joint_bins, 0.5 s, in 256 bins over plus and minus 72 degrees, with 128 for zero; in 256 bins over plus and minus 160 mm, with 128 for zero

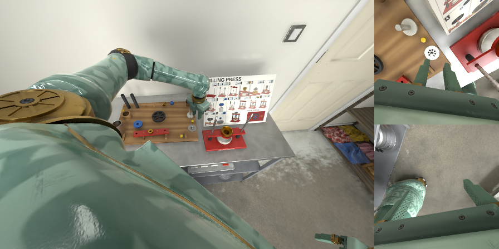R joints 24 65 -53 89 85 -73 41, 351 -449 844, 0 0 -100, 0 -100 0, 110. L joints 75 48 -99 90 100 -81 62, 464 290 943, 1 1 -100, -11 -99 -1, 30. Torso joints 454. Base. Head 40 55. Camera 88 47 1481, 44 37 -82, 64 -77 0

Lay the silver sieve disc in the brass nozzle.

128 128 128 128 128 128 128 255 114 126 128 118 116 143 119 69 128 128 128 128 128 128
